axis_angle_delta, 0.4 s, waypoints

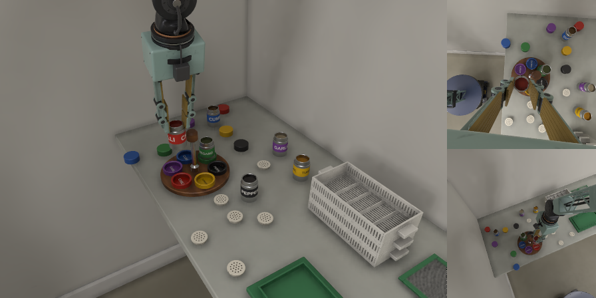R 697 190 229, 3 25 -97, 99 -10 0, 41. Camera 406 -578 694, 40 72 -57, 86 -50 -3

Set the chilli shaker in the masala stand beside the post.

position: -0.2 -0.1 -8.7; rotation: -0.05 0.00 1.00 5.7; gripper: 3.2
